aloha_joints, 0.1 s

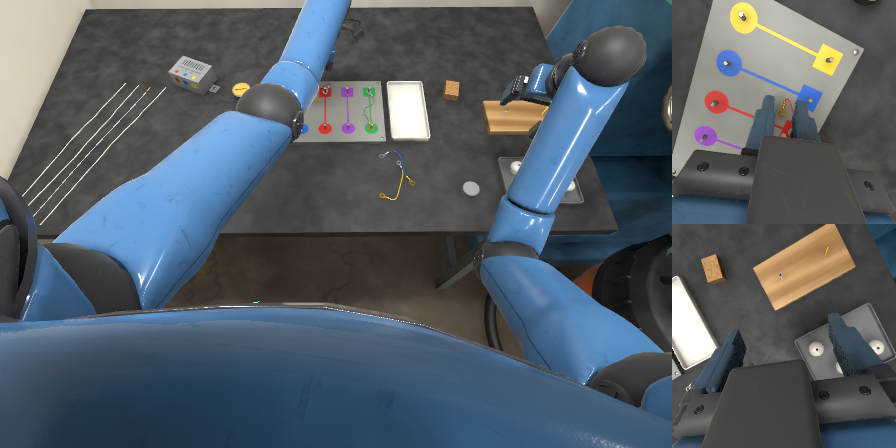R joints 8 30 112 0 -111 0, 629 -291 165, 51 -7 -86, -14 -99 0, 94. L joints -8 60 39 -16 -108 119, 697 186 77, -13 28 -95, 91 41 0, 22. Torso joints 541. Camera 89 10 663, 39 7 -92, 17 -98 0
[-0.141, 1.049, 0.678, -0.275, -1.891, 2.069, 0.24, 0.137, 0.528, 1.948, 0.001, -1.937, 0.001, 1.00, 0.541]

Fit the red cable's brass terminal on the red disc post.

[-0.141, 1.052, 0.680, -0.276, -1.896, 2.067, 0.24, 0.137, 0.532, 1.950, 0.001, -1.943, 0.001, 1.00, 0.537]
